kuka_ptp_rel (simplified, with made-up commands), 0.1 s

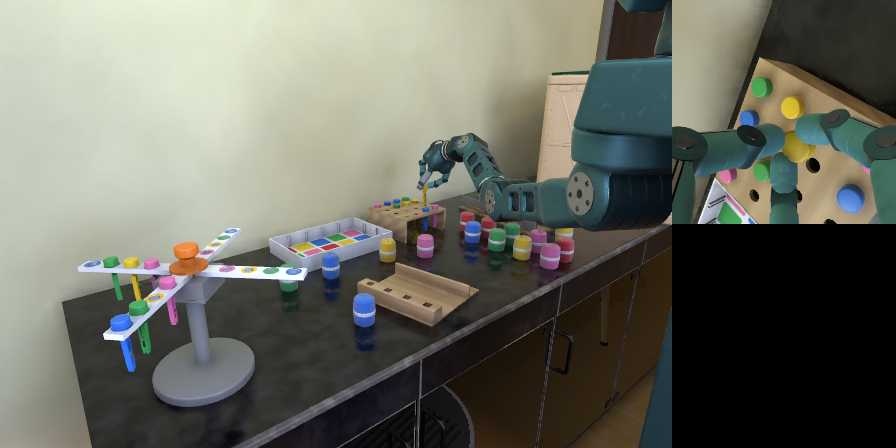R joints 22 67 48 36 -42 148, 819 -210 149, 63 2 -78, -78 -2 -63, 13, tips 0 -9 147, 15 9 151, -16 9 151. Torso joints 375. Base. Camera -291 598 475, 87 -39 -32, -42 -91 -4

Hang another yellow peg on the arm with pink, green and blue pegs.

PTP_REL {A1 0.00, A2 0.43, A3 0.15, A4 -0.35, A5 -0.47, A6 0.48}
GRIP(0.0)
